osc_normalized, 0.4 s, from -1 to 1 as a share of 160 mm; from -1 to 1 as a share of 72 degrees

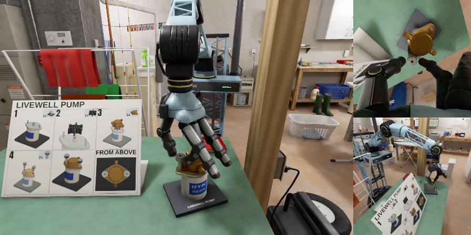R 947 -9 1035, 0 0 -100, 50 87 0, 32, tips 0 -28 175, 30 122 159, 0 27 178, -30 124 157. Base. Camera 1400 73 1316, -92 -18 -36, -19 98 -1

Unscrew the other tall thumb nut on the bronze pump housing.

[-0.005, 0.001, 0.003, 0.007, -0.001, -0.541, 0.58, 0.000, 0.000, 0.000, 0.000, 0.000, 0.000, 0.000, 0.000, 0.000, 0.000, 0.000, 0.000, 0.000, 0.000, 0.000]
